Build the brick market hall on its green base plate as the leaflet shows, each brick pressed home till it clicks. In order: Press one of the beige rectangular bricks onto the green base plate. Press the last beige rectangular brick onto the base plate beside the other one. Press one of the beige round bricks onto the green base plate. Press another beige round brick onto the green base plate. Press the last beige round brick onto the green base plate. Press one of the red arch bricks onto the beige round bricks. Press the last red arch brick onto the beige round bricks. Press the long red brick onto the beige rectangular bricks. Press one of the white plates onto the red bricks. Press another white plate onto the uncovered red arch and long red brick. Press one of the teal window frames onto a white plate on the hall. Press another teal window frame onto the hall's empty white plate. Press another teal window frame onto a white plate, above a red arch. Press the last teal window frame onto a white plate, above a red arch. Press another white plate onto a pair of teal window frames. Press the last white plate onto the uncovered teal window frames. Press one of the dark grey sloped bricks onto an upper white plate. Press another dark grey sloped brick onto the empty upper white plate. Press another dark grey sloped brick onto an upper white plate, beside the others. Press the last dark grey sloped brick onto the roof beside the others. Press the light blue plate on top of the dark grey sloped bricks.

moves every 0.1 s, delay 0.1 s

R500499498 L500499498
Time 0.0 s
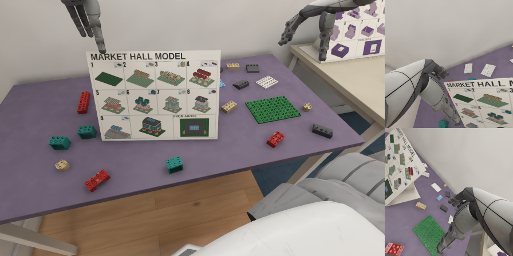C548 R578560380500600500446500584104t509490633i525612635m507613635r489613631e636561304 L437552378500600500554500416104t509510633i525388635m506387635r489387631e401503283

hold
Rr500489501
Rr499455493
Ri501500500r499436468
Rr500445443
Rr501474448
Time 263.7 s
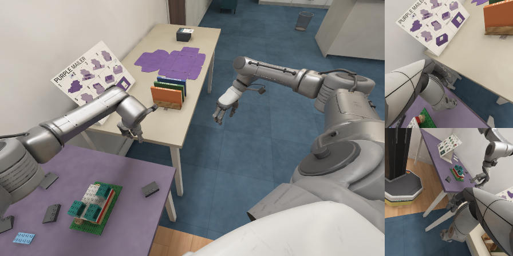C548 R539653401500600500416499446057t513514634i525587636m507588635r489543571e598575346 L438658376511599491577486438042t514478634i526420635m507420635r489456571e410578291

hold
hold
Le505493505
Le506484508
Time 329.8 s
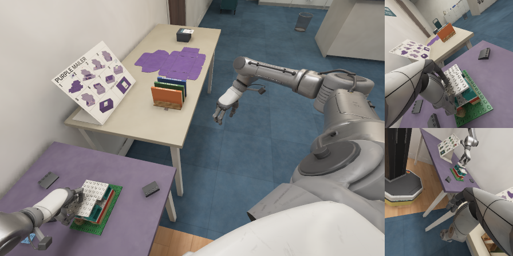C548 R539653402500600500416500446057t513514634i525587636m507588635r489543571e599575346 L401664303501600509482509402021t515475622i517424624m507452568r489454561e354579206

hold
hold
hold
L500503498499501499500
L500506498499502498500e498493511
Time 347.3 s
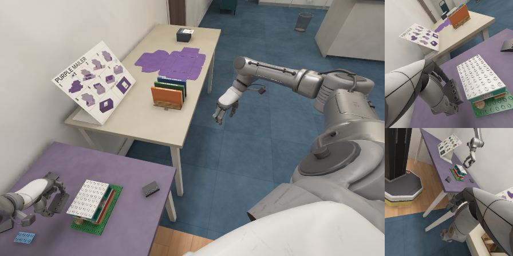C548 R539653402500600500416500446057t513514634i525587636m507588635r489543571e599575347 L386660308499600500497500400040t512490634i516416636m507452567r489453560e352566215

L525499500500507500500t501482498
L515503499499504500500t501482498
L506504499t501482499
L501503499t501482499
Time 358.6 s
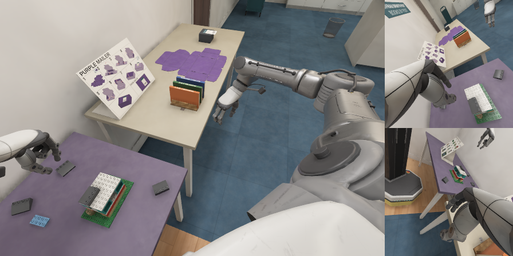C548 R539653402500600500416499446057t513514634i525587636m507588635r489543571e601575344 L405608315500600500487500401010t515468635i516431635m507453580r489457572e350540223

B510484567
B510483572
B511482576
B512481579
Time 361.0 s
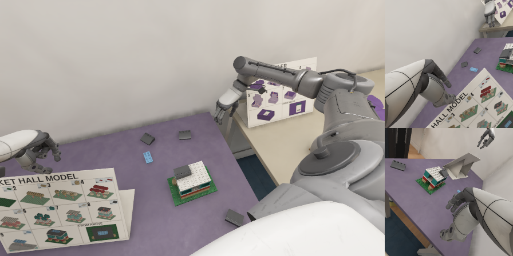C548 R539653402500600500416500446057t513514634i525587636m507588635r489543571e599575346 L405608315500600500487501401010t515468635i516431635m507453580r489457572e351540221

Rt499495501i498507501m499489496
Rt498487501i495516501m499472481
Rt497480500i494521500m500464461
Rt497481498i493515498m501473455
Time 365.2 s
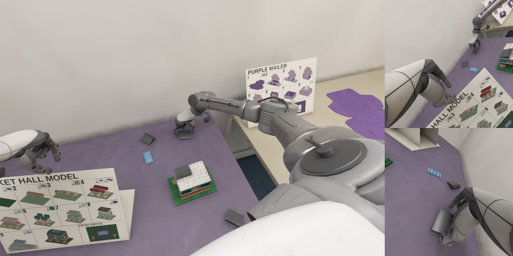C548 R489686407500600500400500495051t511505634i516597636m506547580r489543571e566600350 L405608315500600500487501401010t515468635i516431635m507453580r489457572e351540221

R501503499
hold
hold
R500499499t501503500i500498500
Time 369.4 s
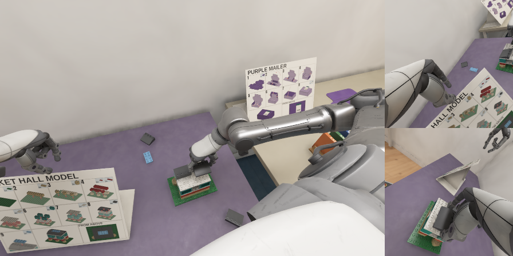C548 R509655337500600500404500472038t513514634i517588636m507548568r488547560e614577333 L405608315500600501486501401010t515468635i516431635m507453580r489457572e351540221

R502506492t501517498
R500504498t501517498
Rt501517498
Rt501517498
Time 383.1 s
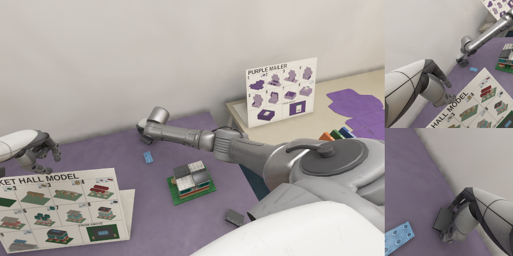C548 R441689401500600500420500559039t512512634i516586635m507547575r489543566e531618336 L405608315501600501487501401010t515468635i516431635m507453580r489457572e351540221

R501482500t501518498m500500497r500501497
R501473499500497500500t501518498m500500497r500501497
R502464498500494500500t501518498m500500497
R505461493500491500500t501518498m500501497r500501498
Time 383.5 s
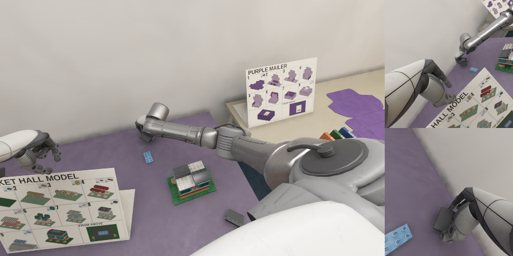C548 R441682401500600500418500558039t512511634i516586635m507547571r489544563e534617338 L405608315501600501487501401010t515468635i516431635m507453580r489457572e351540221

R510463486499489500500t501518498e524485516
R517470476499487500500t501518498r500502499
R523479466499487500500t501518498
R527486459499487500500t501518498
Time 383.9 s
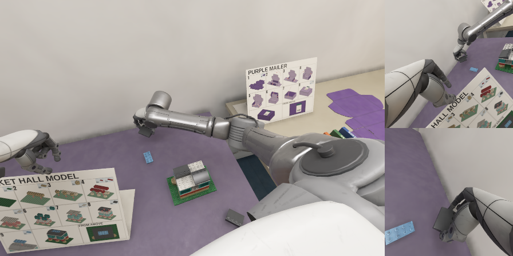C548 R444667395500600501410500544039t512511634i516585635m507548568r489546561e546612344 L405608315501600501486501401010t515468635i516431635m507453580r489457572e351540221

R529490456499487500500t500518498
R530492454499487500500t500518498
R530492453499487500500t500518498
R530492453499487500500t500518498
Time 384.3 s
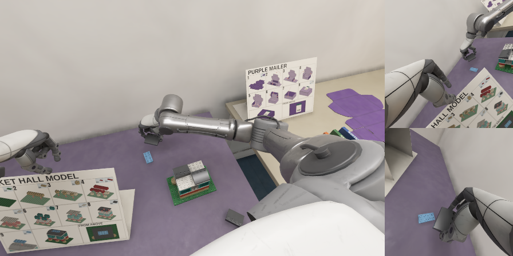C548 R456662377500600501404499527039t512511634i516585635m507548568r489547560e564612342 L405608315501600501487501401010t515468635i516431635m507453580r489457572e351540221

R530492454499486499500t500518498
R530492454498486499500t500518498
R530492454498487500500t500518498
R530492453499487500500t500518498
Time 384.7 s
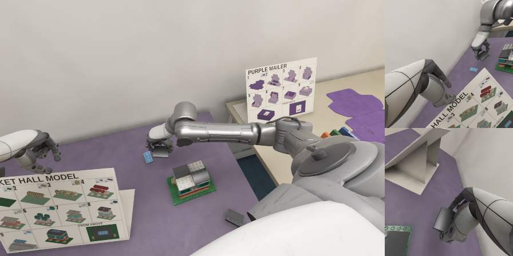C548 R468658358500600501400500507039t512511634i516585635m507548568r489547560e579609339 L405608315501600501486501401010t515468635i516431635m507453580r489457572e351540221

R530492453499487499500t500518498
R529493455499487499500t500518498
R526495458499487500500t500518498
R522499465499488500500t500518498
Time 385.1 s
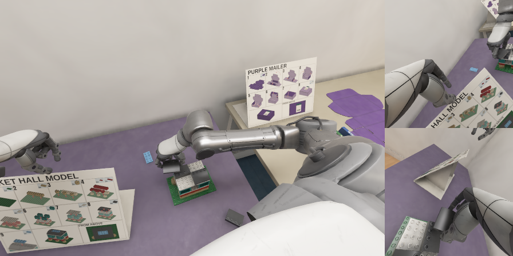C548 R481655338500600501401500489039t512511634i516585635m507548568r489547560e593604335 L405608315501600501486501401010t515468635i516431635m507453580r489457572e351540221

R516503475499489499500t500518498
R510505485499491499500t500518498
R504505493499494500500t500518498
R501503497t500518498
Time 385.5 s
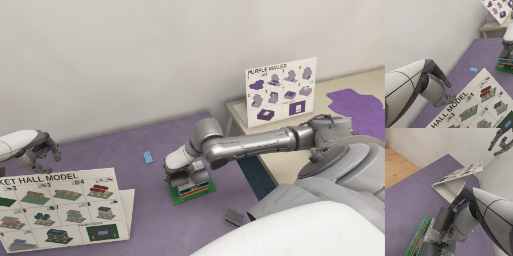C548 R488656327500600501404500473039t512511634i516585635m507548568r489547560e598600334 L405608315500600501487501401010t515468635i516431635m507453580r489457572e351540221

Rt499518498
R501500499t499518498
Rt499518498
Rt499518498
Rt499518498
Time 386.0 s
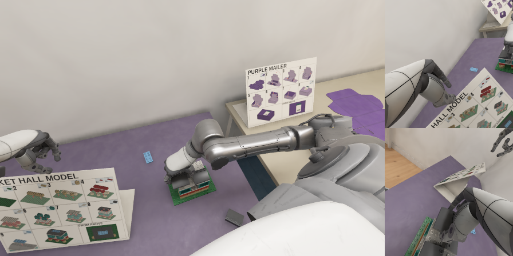C548 R488657327500600500404500471039t512511634i516585635m507548568r489547560e599600334 L405608315500600501487501401010t515468635i516431635m507453580r489457572e351540221

Rt499518498
Rt499518498
Rt499518498
R500501499t499518498
R500505499501499500500t499518498i502483498
R500511500502499501500t499518498
R500515500t499518498
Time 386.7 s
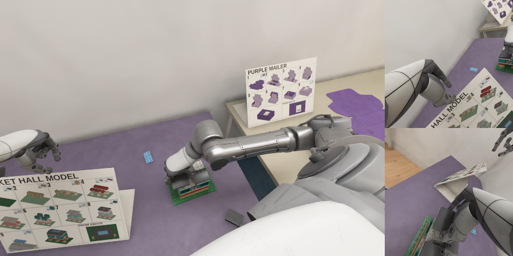C548 R488659327500600501405500470039t512511634i516586635m507548568r489547560e598601334 L405608315500600501487501401010t515468635i516431635m507453580r489457572e351540221

R500514500t499518498
R500510501t499518498
R500506502t499518498
R499502501t499518498
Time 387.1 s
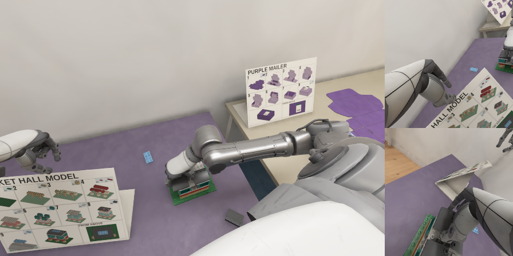C548 R488664328499600502405500470039t512512634i517586636m507548568r489547560e598603332 L405608315500600501487501401010t515468635i516431635m507453580r489457572e351540221

Rt499518498
R500501500500499500500t499518498
Rt500509499i501491499
Rt500499500i500499500
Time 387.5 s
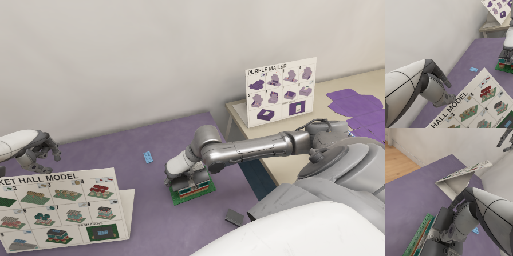C548 R487664328499600502405500469039t512512634i517586636m507548568r489547560e597603332 L405608315500600501487501401010t515468635i516431635m507453580r489457572e351540222

Ri500501500
hold
Rt500499500i500501500
Ri500501500
Rt499496500i500504500
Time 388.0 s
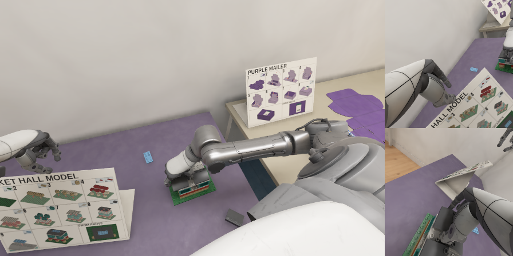C548 R487665328499600502405500469043t512509634i517588636m507548568r489547560e597603332 L405608315500600500487501401010t515468635i516431635m507453580r489457572e351540221

Ri500504500
Rt500498500i500504500m500499502r500499502
Ri500503500m500499506r500498505
R500498499501500499500t500501500m500498508r500499506
R500497498502500497500t500501500m500499508r500499506
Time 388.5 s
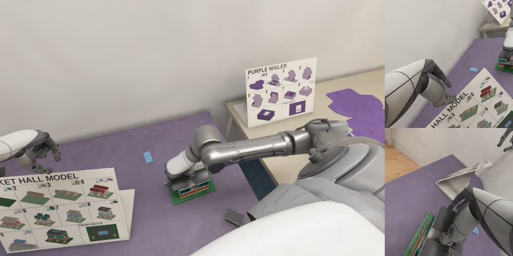C548 R487665328499600502405500469047t511506634i517593636m507547570r489546562e598603332 L405608315500600501487501401010t515468635i516431635m507453580r489457572e351540221

R499497497502500493500t500501500m500500506r500499506
R498496495503500490500
R498495495504500490500m500501502r500499503
R499496496504500492500
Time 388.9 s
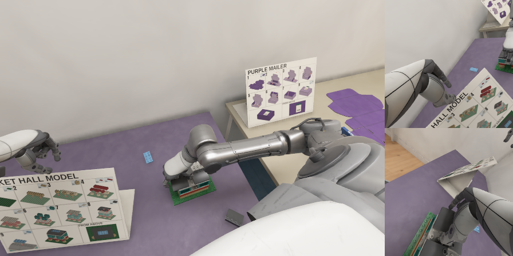C548 R487664327508600505405509469047t511507634i517594636m507547579r489544570e593605334 L405608315500600500487501401010t515468635i516431635m507453580r489457572e351540221

R501497498502500495500
R503498500
R506499501500500499500
R508500502
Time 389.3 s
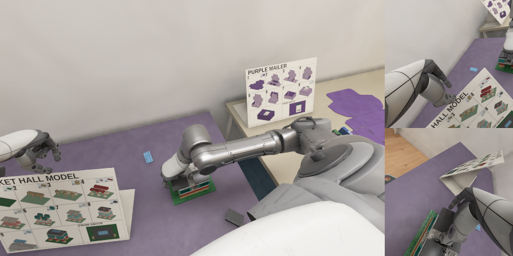C548 R488663327516598508406518470047t512507634i517594636m507547580r489543571e590605336 L405608315500600501487501401010t515468635i516431635m507453580r489457572e351540221

R508499502
R508499502
R508499502
R509500503
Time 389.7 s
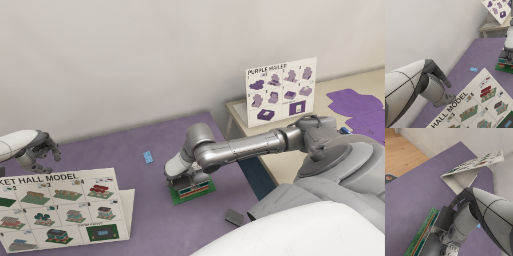C548 R491663328517598508406518470047t512507634i516595635m507547580r489543571e592603336 L405608315500600501487501401010t515468635i516431635m507453580r489457572e351540221

R509500503
R507499502
R504499500i499499500
hold
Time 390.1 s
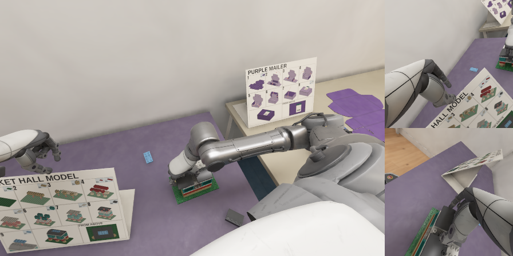C548 R494663329517598508406518470047t512507634i517595635m507547580r489543571e595601336 L405608315500600501487501401010t515468635i516431635m507453580r489457572e351540221

Ri499498500
R499500499i500498500
R498500499
R498499499
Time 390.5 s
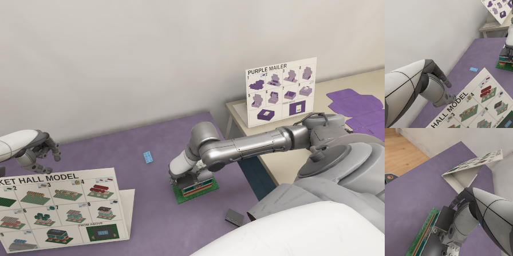C548 R494663329517598508406518470047t512507634i516594635m507547580r489543571e595601336 L405608315500600501487501401010t515468635i516431635m507453580r489457572e351540221

hold
R499499498i500501500
hold
hold
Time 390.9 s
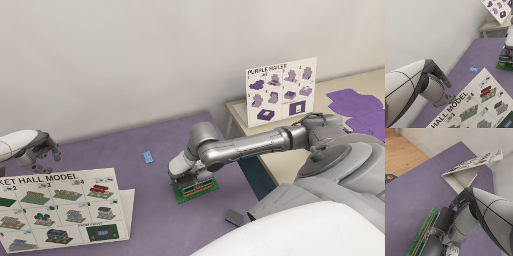C548 R493663329517598508406518470047t512507634i516593635m507547580r489543571e595601336 L405608315500600500487501401010t515468635i516431635m507453580r489457572e351540221

hold
R501497500
R501494500t500501500i500498500
R500492499499500502500t501505500i501495500
R499491499498500505500t501508500i500492500
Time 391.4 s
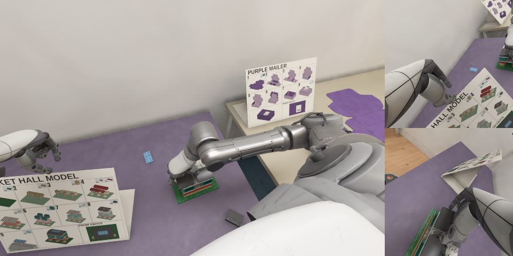C548 R493661329517598508406518470047t512507634i516594635m507547580r489543571e595601336 L405608315500600501487501401010t515468635i516431635m507453580r489457572e351540221

R499494499496500508500t501510500i500490500
R499497499495500510500t502510500i500489500
R499498499495500509500t501509500i500489500
R499499500497500506500t501507500i500489500
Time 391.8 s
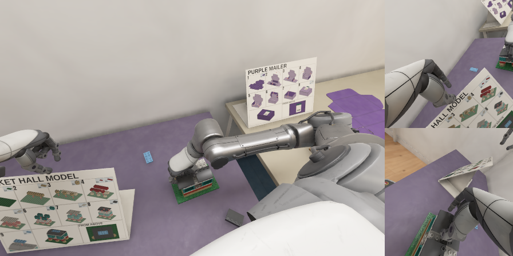C548 R492659329506600503405507469032t513517634i516583635m507547580r489543571e599598335 L405608315500600501487501401010t515468635i516431635m507453580r489457572e351540221

R499499500499500503500t501507500i500489500
Rt501507500i500489500
Rt501509500i500494500
Rt502509501i501496500
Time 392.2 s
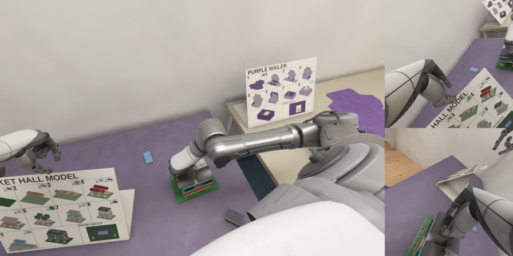C548 R491659329501600500405501469016t515526634i516570636m507547580r489543571e601597334 L405608315500600500487501401010t515468635i516431635m507453580r489457572e351540221

Rt500507498i501490497r500500499
Rt500499500i500499500r500500501
Rt500499500r500500501
Rt500501500i500501500r500500501
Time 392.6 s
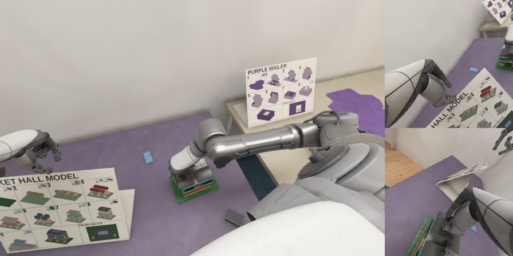C548 R491659329501600500405501469003t516534633i517561634m507547580r489543571e601597334 L405608315500600500487501401010t515468635i516431635m507453580r489457572e351540221

Rt501514496i502487495m500500498r500500497
Rt500502500i500501500m499500501r500500499
Rt500502500i500500501m499500500
Rt500505499i501496499m500500498r500500498
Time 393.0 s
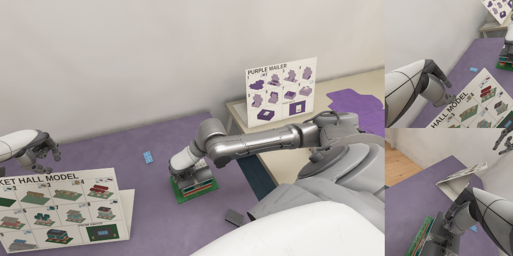C548 R491659329501600500405501469000t517541632i518557632m507547579r489543570e601597334 L405608315500600500487501401010t515468635i516431635m507453580r489457572e351540221

Rt499497501i499505501m500500501r500500501
R500500499i499506501m500500501
R500502499t499494502
R501503499
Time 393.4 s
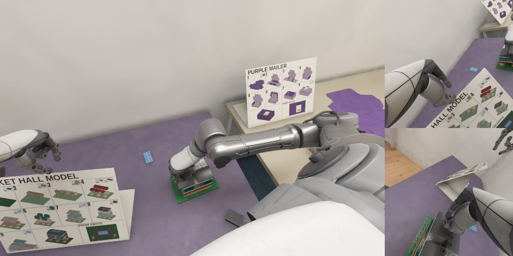C548 R491659329501600500405501469001t516538633i517563635m507547580r489543571e601597334 L405608315500600501487501401010t515468635i516431635m507453580r489457572e351540221

R501504499
R500505499
hold
R500502499
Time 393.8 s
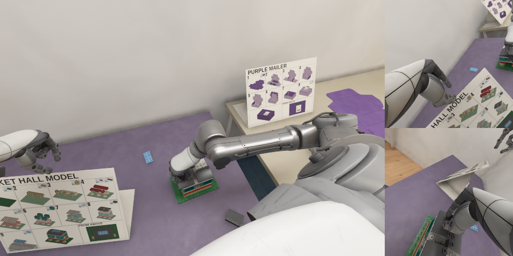C548 R491661329501600500405501469005t516535634i517565635m507548580r489543571e601598333 L405608315500600501487501401010t515468635i516431635m507453580r489457572e351540221

hold
R501502499
R502502500
hold
R503502501
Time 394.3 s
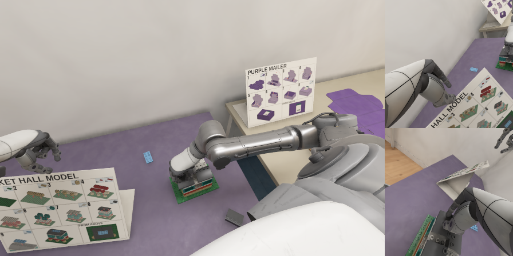C548 R492661329501600501405501469005t516536634i517566635m507548580r489543571e601598334 L405608315500600501487501401010t515468635i516431635m507453580r489457572e351540222

R505502501
R505502502
R505501502
R506501503i499500501
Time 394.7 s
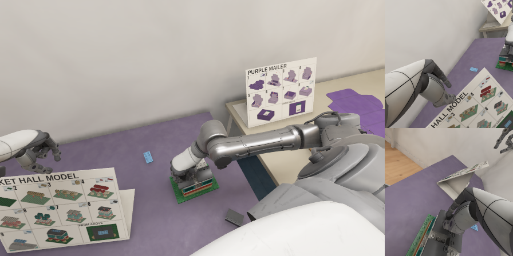C548 R493661329500600500405500469004t516537634i517566635m507548580r489543571e602597334 L405608315500600501487501401010t515468635i516431635m507453580r489457572e351540222

R505501502
R505502502
R505502502
R505502502i500498499
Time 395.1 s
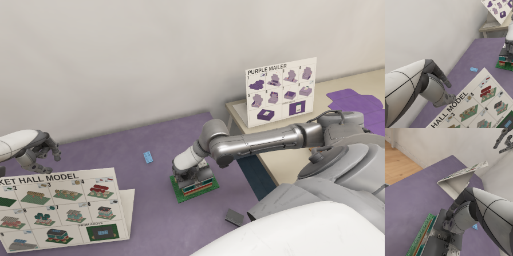C548 R494661330500600500405500469006t516536634i516568637m507547580r489543571e603596334 L405608315500600501487501401010t515468635i516431635m507453580r489457572e351540222

R504502502i500497499
hold
Ri500498499
R502501500500500500500
Rt500498501
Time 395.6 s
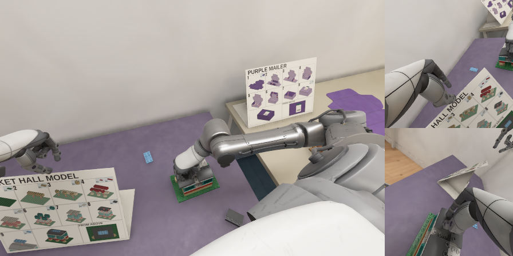C548 R495661331500600500405500469003t516537634i517566636m507547580r489543571e604595333 L405608315500600501487501401010t515468635i516431635m507453580r489457572e351540222

R501501500t500497501i500501500
hold
Rt499496501
hold
Rt499495501
R500501500
R499501500
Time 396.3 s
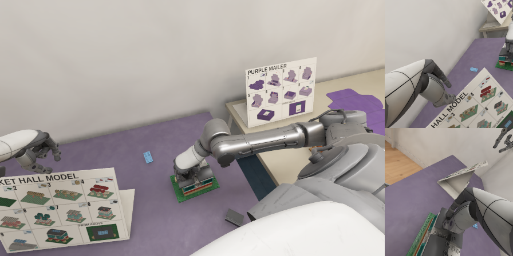C548 R495661331500600500405500469003t516537634i517565635m507548580r489543571e604595333 L405608315500600501487501401010t515468635i516431635m507453580r489457572e351540222

R498501499t499495501
R496501499
R495501499
R495501499
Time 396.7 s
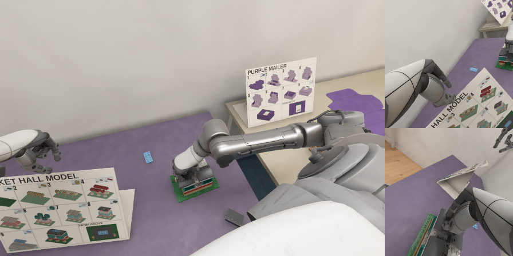C548 R494661330500600500405500469007t516533635i517565635m507548580r489543571e603596334 L405608315500600501487501401010t515468635i516431635m507453580r489457572e351540222

R496502499
R497502499t501502499
Rt501504499
Rt501506499
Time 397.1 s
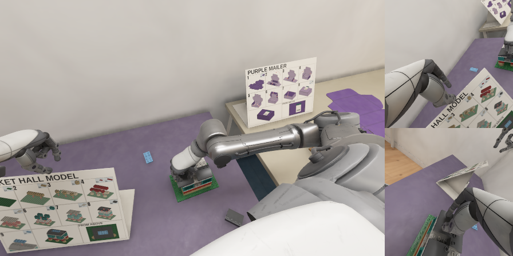C548 R492661330501600500405501469010t515530635i517565635m507548580r489543571e601597334 L405608315500600501487501401010t515468635i516431635m507453580r489457572e351540222

R501501500t501506499
R502501500t501506499
R503501501
R504501501t501503499
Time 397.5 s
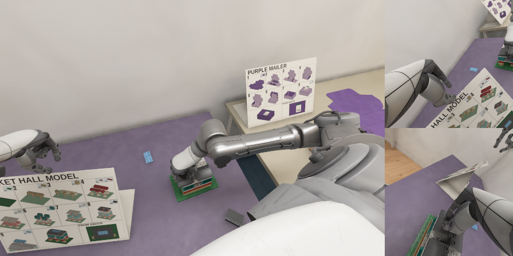C548 R493661330500600500405501469005t516535634i517565635m507548580r489543571e601597334 L405608315500600500487501401010t515468635i516431635m507453580r489457572e351540221

R504500502
R504500502
R504500502t500498501
R505500501
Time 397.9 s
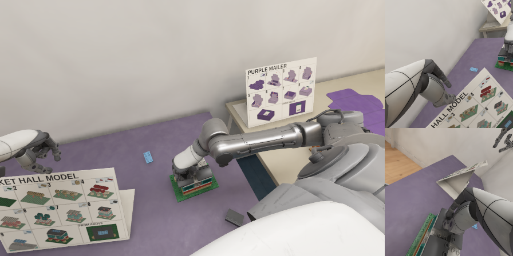C548 R494661331500600500405500469002t517538633i517565635m507548580r489543571e603596334 L405608315500600501487501401010t515468635i516431635m507453580r489457572e351540221

R505501501
R505501501t499498501
R504501502t499496501i499501501
R503501502
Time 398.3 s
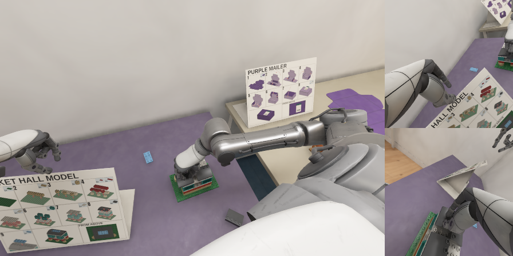C548 R496661332500600500405500469002t517538634i517565635m507548580r489543571e604594334 L405608315500600501487501401010t515468635i516431635m507453580r489457572e351540222

R502501501t499495501
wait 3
Ri500500499
hold
hold
R501501500
hold
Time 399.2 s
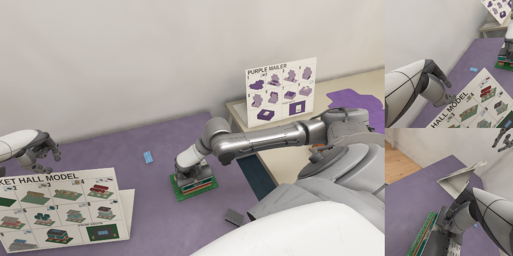C548 R496661332500600500405500469004t516536634i517565635m507548580r489543571e604593334 L405608315500600501487501401010t515468635i516431635m507453580r489457572e351540222

R500501500t499497501
R498501499
R496501499t499496501
R495501498
R495501498t500499500
